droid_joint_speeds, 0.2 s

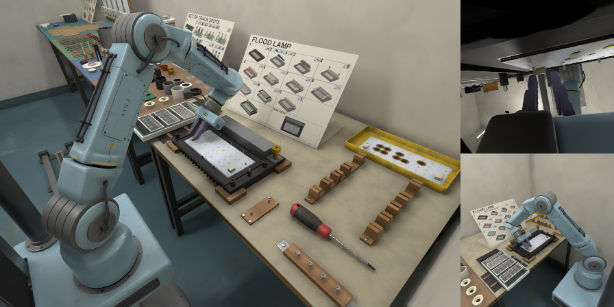R joints -24 38 -12 95 -26 122 -36, 430 149 55, -77 -1 -63, 0 -100 1, 20. Torso joints 336. Base. Camera 99 -479 499, 48 63 -61, 78 -63 -3

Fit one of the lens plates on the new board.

[-0.01, -0.14, 0.13, -0.15, -0.25, 0.21, -0.17, 0.72, 0.000, 0.000, 0.000, 0.00]
